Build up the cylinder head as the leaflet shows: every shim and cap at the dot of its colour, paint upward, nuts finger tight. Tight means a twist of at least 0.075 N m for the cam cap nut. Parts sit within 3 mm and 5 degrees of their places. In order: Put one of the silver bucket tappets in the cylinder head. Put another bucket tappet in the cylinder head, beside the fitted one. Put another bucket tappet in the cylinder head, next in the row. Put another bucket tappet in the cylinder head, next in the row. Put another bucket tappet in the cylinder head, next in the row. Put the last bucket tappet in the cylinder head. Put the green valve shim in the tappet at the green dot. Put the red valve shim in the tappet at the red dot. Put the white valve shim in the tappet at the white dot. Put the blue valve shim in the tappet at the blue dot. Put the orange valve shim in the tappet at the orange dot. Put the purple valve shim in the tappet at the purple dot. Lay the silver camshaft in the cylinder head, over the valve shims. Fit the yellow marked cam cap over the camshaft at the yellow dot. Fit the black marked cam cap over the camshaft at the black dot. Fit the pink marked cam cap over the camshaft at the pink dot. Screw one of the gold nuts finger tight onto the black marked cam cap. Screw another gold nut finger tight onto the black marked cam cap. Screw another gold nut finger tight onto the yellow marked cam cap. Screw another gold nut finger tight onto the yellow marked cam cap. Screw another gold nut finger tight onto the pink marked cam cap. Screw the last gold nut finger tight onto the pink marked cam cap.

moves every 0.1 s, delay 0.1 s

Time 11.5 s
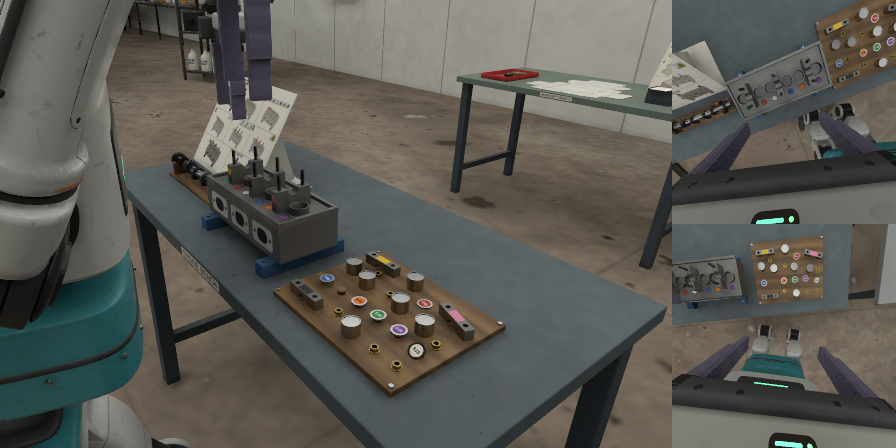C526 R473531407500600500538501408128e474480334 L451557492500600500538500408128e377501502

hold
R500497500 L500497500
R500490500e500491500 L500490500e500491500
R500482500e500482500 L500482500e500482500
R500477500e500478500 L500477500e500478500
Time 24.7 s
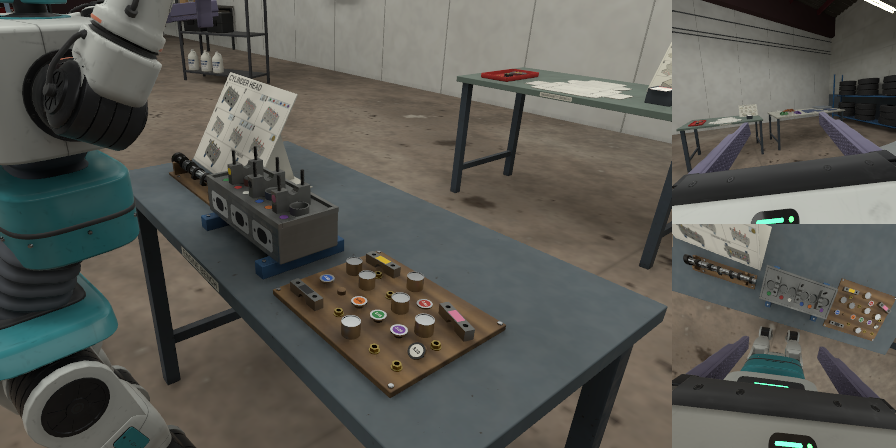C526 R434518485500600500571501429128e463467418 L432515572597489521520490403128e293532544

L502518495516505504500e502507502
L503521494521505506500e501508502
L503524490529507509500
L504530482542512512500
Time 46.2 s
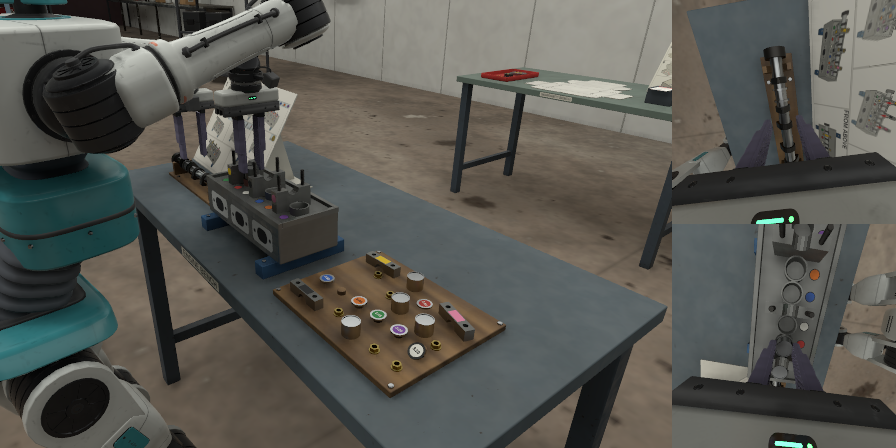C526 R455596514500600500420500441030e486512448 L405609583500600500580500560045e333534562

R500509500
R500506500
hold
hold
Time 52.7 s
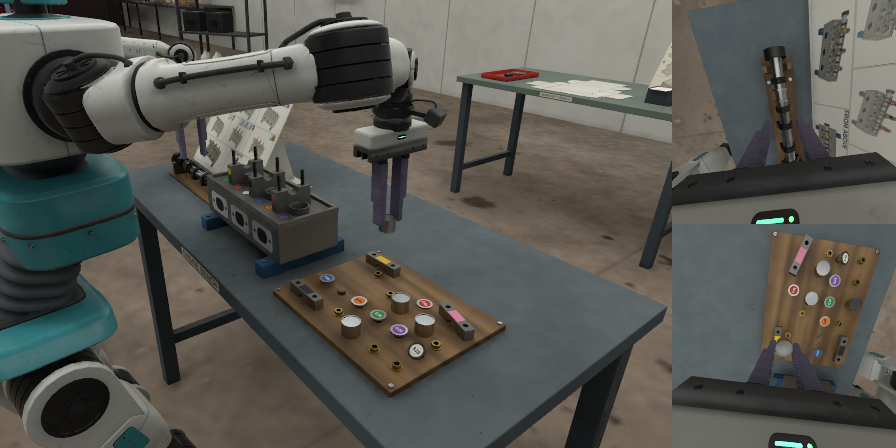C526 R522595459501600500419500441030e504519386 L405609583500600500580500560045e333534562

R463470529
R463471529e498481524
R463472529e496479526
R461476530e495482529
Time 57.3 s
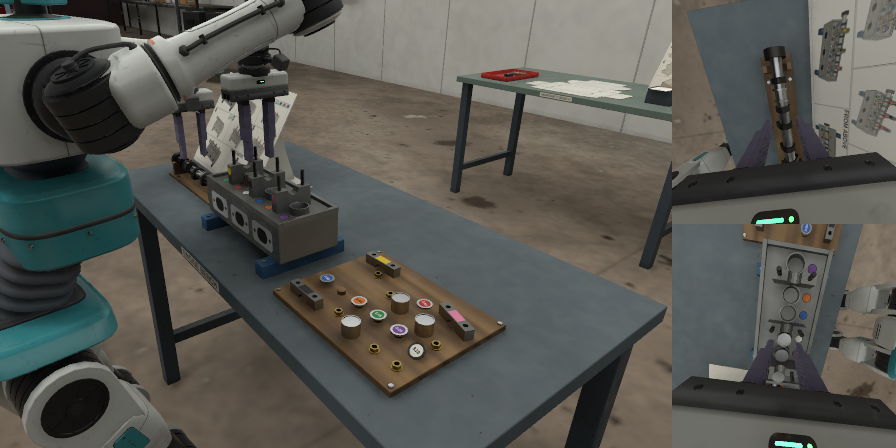C526 R462582505500600500419500441038e491504436 L405609583500600500580500560045e333534562

R522488474
R530497465
R534501460e518502454
R535502458e515503453
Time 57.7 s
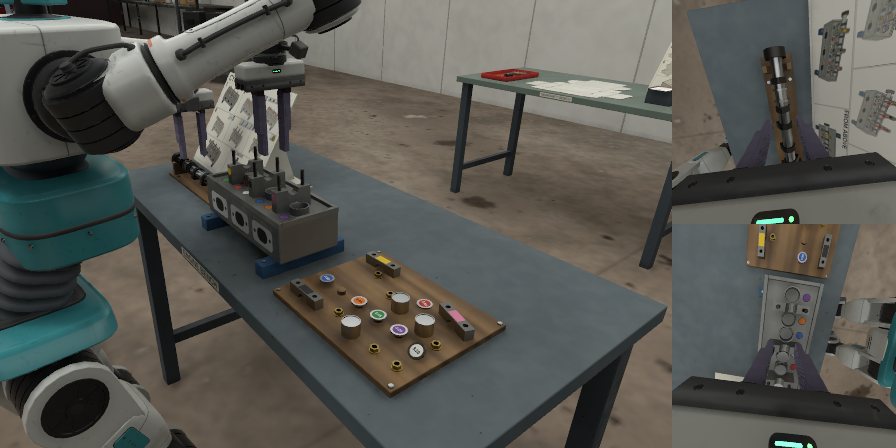C526 R474579491500600501419500441038e498504420 L405609583500600500580500560045e333534562

R536505458e513508453
R536509459e510512454
R535514460e507515456
R534517461e505517458
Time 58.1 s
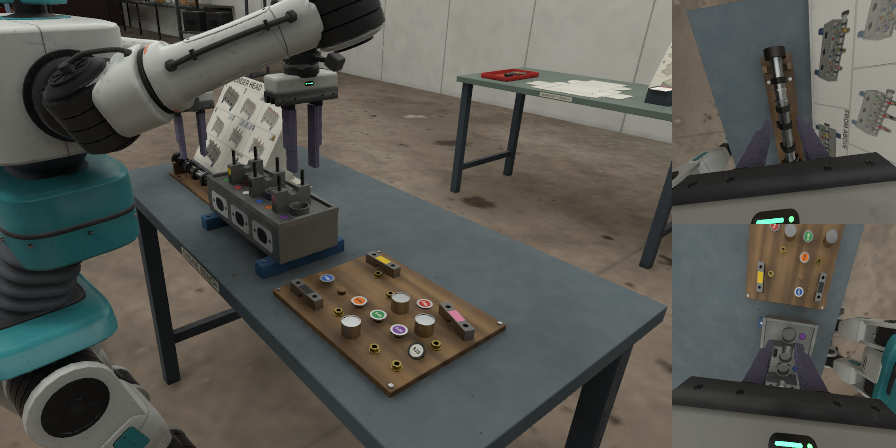C526 R490583473500600501420500441038e503509399 L405610583500600500580500560045e333534562

R533520461e502517460
R532522462
R533523463
R533523462
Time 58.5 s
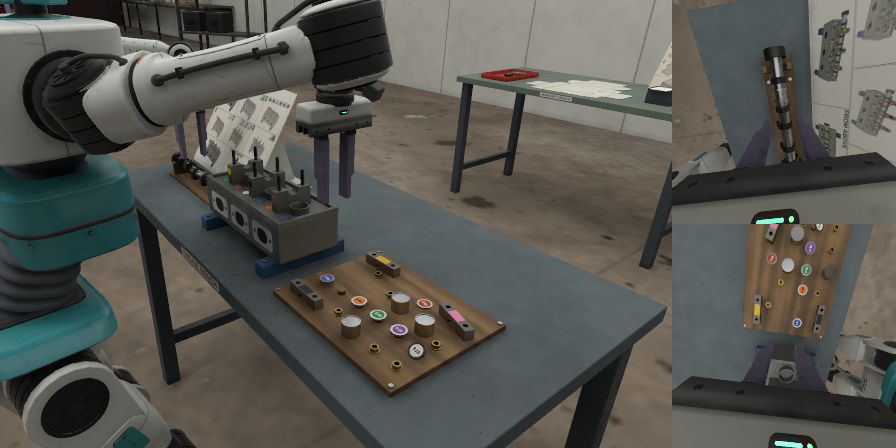C526 R505592456500600500420500441038e503517381 L405609583500600500580500560045e332534562

R533523462
R532523462
R532523463
R532524464
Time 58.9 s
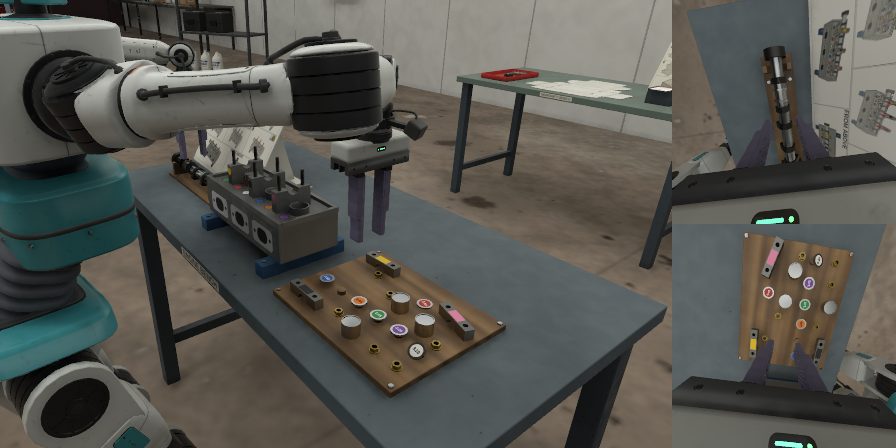C526 R519602439500600500420500441038e499526367 L405609582500600500580500560045e332534562

R528528468
R522532475e495506490
R513528486
R505520495
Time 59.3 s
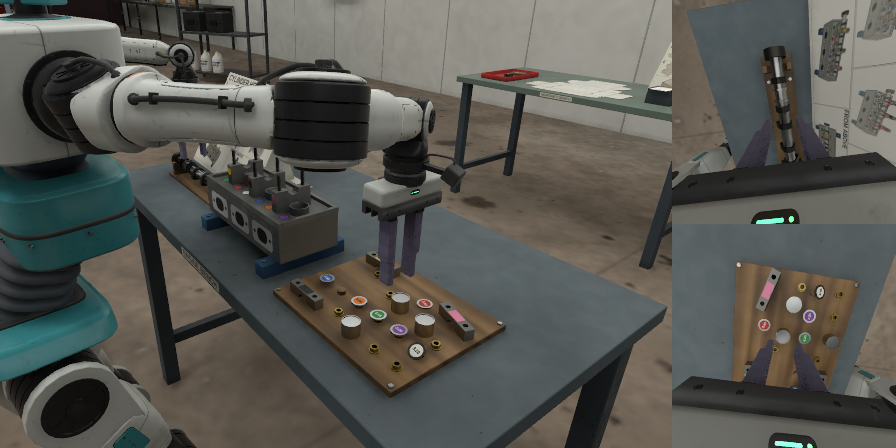C526 R529615428500600500420500441038e497530363 L405609582500600500580500560045e332534562

R501511498
hold
R500500501
hold
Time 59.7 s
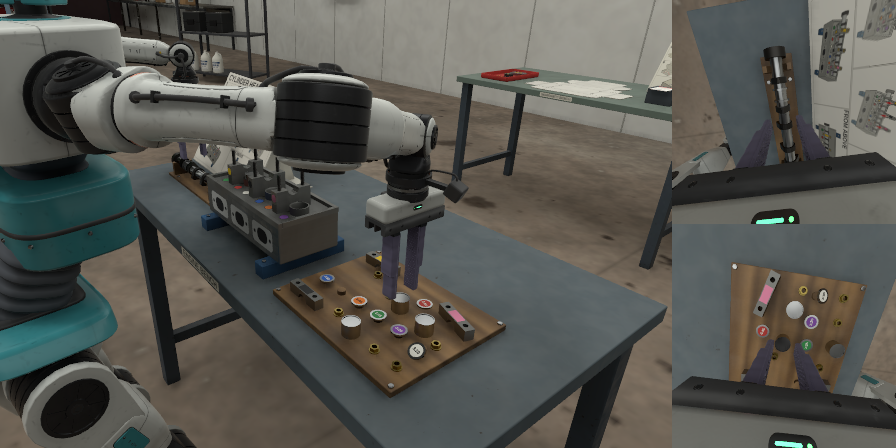C526 R529618428500600500419500441038e497530363 L405609583500600500580500560045e333534562

hold
R500500500
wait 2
R501505500
R502511500
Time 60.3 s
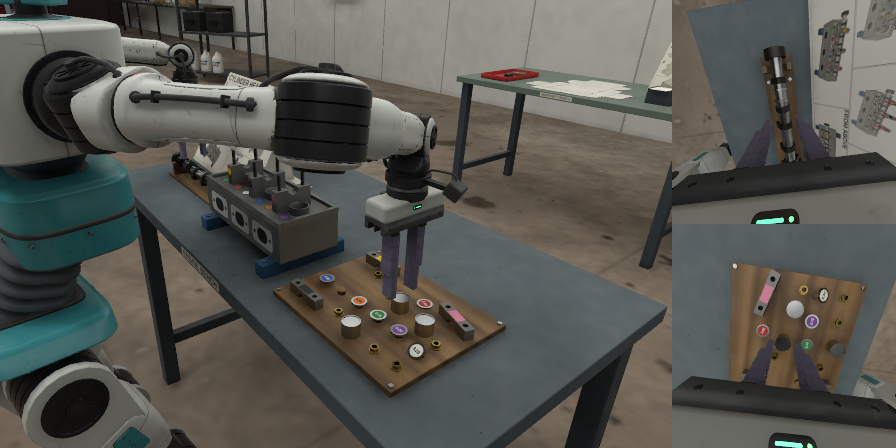C526 R529618428500600500419500441038e497530363 L405609583500600500580500560045e333534562

R502513500
R501510500
R500506500
hold
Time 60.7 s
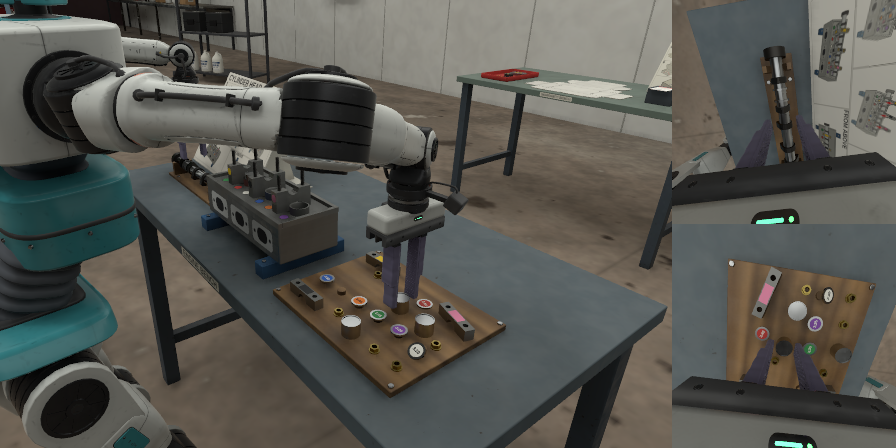C526 R530623428500600500419500441038e498531365 L405609583500600500580500560045e333534562

hold
R500499500500500500462
hold
R500500500
hold
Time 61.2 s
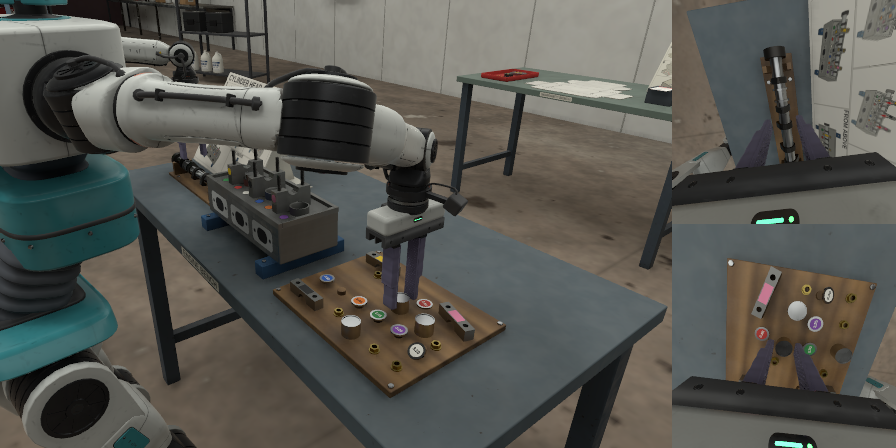C526 R530623428500600500419500441034e498531364 L405609583500600500580500560045e333534562

hold
hold
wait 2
R500491500
R500481501
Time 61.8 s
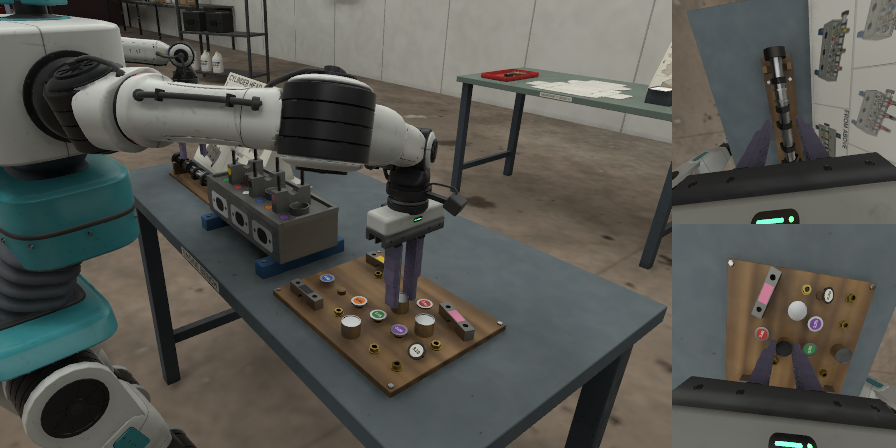C526 R530622428500600500419500441030e498531364 L405609583500600500580500560045e333534562

R497469504
R492461509
R482463519
R474469528
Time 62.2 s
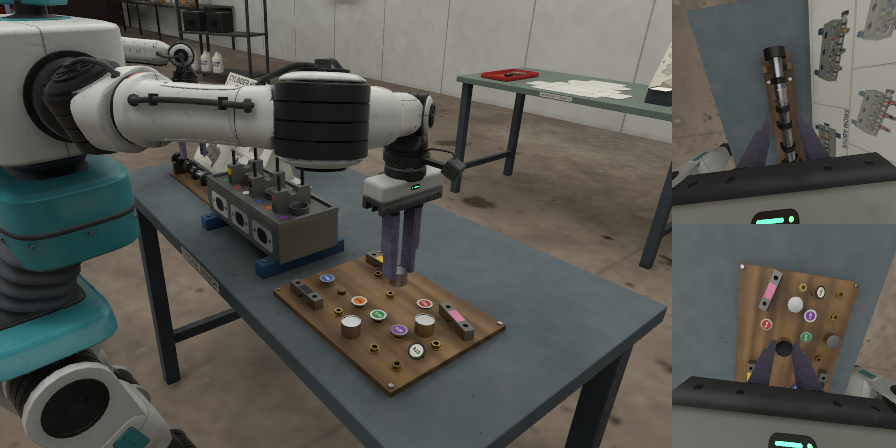C526 R526607433500600500419500441030e498528364 L405609582500600500580500560045e333534562

R470472533
R469473534
R469474534
R470474534e507482528
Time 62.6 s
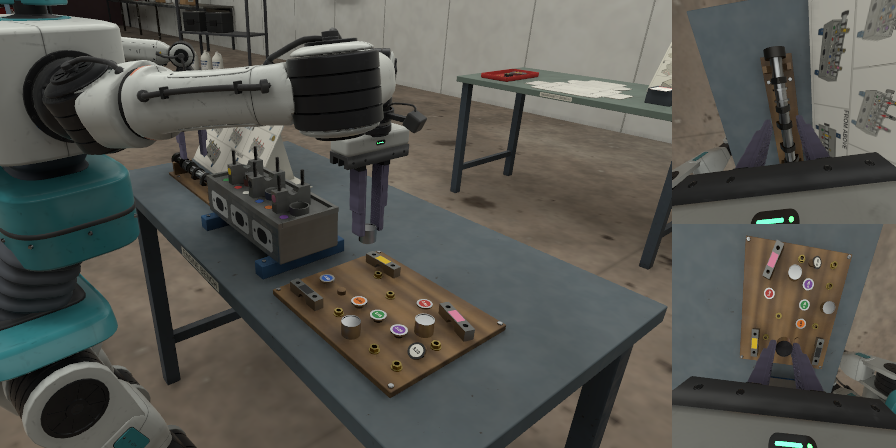C526 R512595447501600500419500441030e501522373 L405609583500600500580500560045e333534562

R469474534e505478529
R469474534
R469475535
R469477535
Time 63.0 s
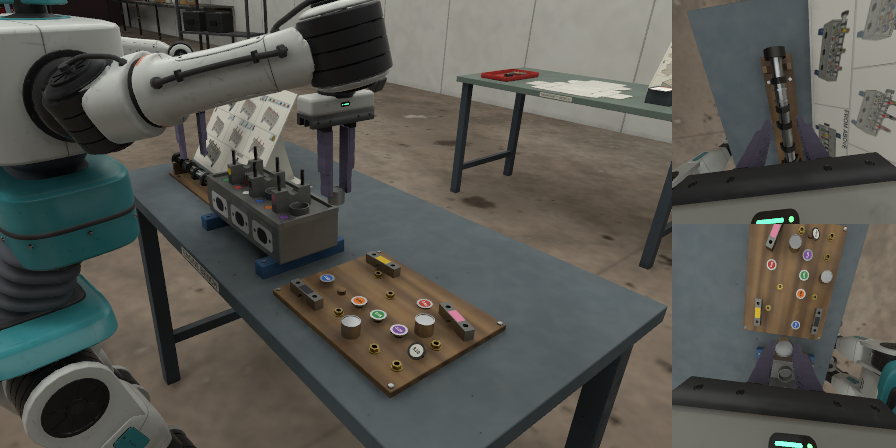C526 R498583463500600499419500441030e503513388 L405609583500600500580500560045e333534562

R468481536
R467485537e495481540
R466490539
R465495539
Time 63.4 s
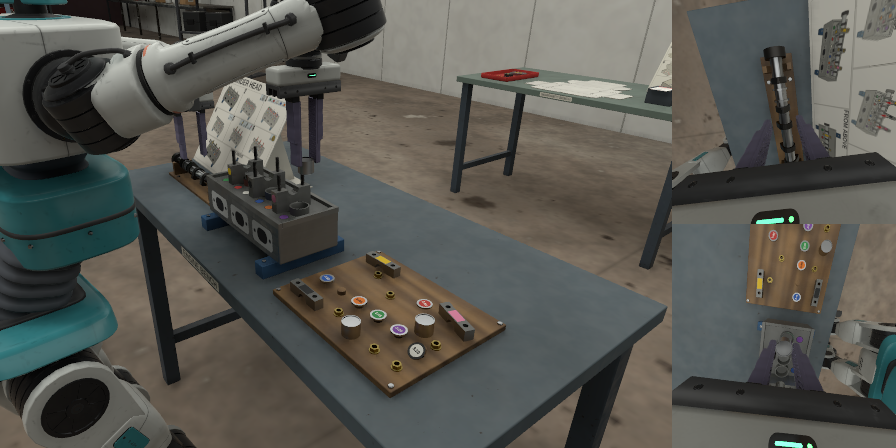C526 R484576479500600499419500441030e501505406 L405609583500600500580500560045e333534562

R466505538
R469515534
R479528524
R489537513e499512518
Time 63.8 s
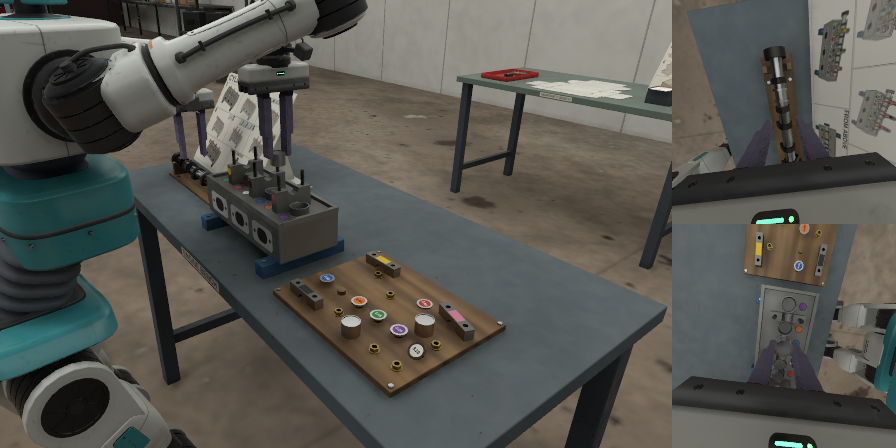C526 R471583493500600499419500441030e497506424 L405609583500600500580500560045e333534562

R496533505e502512508
R499522501e502508503
R501511500
hold
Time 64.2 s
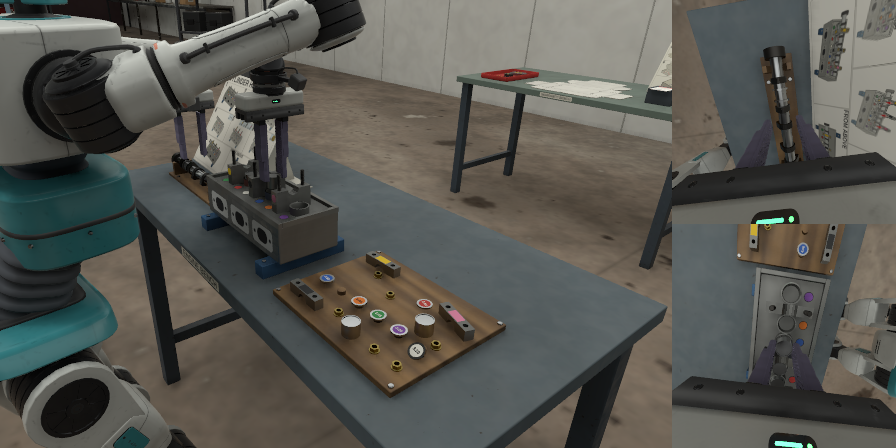C526 R470593495500600500419500441030e498510427 L405609582500600500580500559045e333534562

hold
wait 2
R500503500
R500506500
R500507500
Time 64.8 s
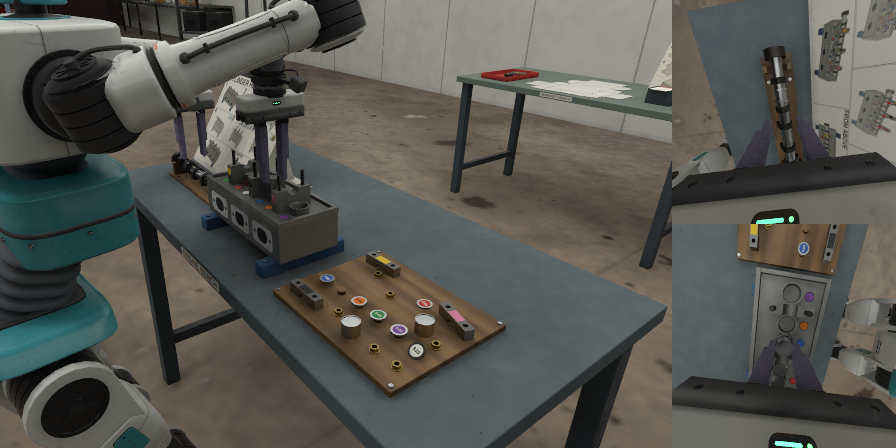C526 R470594495500600500419500441030e498510427 L405609583500600500580500560045e333534562

R500508500
R500509500
R500509500
R500506500
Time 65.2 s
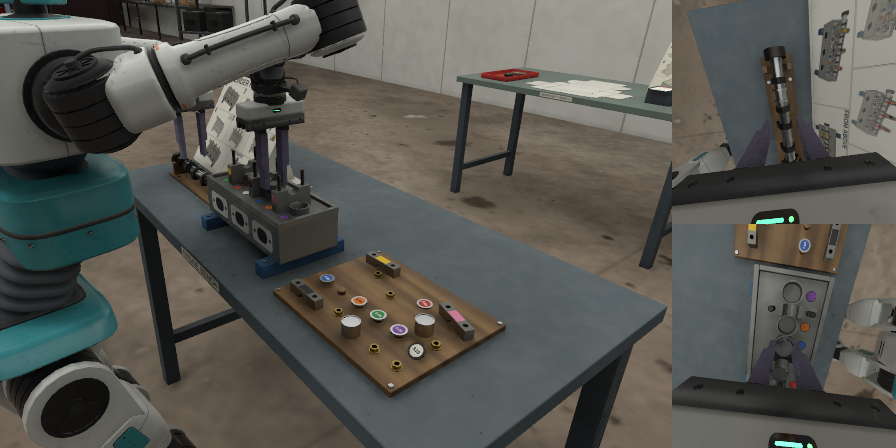C526 R470597495500600500419500441030e498512428 L405609583500600500580500560045e333534562

hold
hold
R500501500500500500510
R500501500500500500508
hold
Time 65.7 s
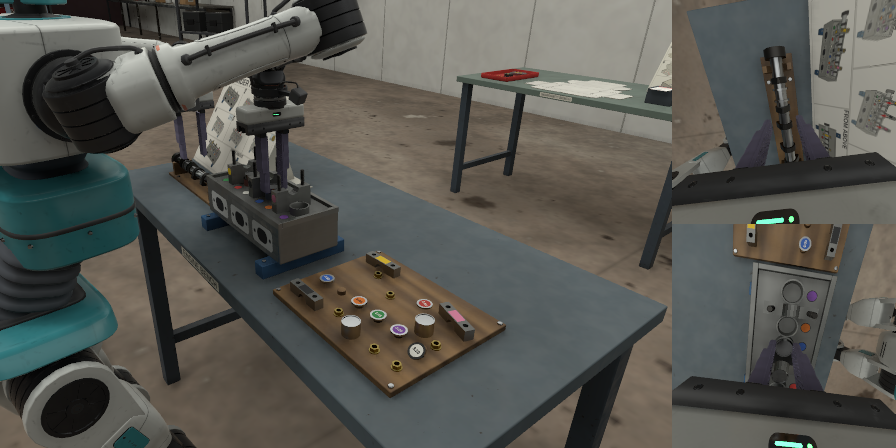C526 R470599495500600500419500441030e498512428 L405609583500600500580500560045e333534562

hold
hold
hold
hold
